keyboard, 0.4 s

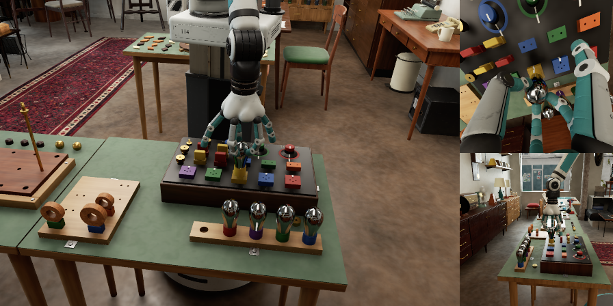R 42 461 778, 0 100 -1, 18 -1 -98, 36, tips 0 -24 145, 90 -29 145, 15 22 146, -16 22 146, -89 -29 145. Base. Camera 633, 2 53 85, 100 -3 0

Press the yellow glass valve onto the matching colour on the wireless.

> d1 f12 w1 x15 thumb 0 1 -1 middle 1 0 0
